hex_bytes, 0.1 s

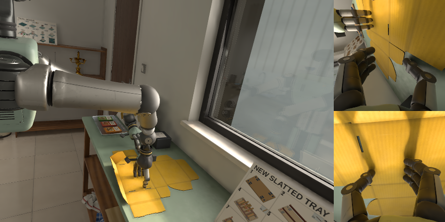R -25 649 857, 0 100 1, -41 -1 91, 67, tips 0 -43 145, 23 40 147, 0 42 147, -23 41 146. L -62 621 1099, 49 54 -68, -15 82 55, 64, tips 0 41 145, 23 -41 147, 0 -41 147, -23 -41 147. Base. Camera 669, 5 31 95, 99 -15 0

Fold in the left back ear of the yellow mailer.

8008008008008008009668008008008008008008008008008008008008037D683180080080072C80080F7FF800800800800800800800800800800800800
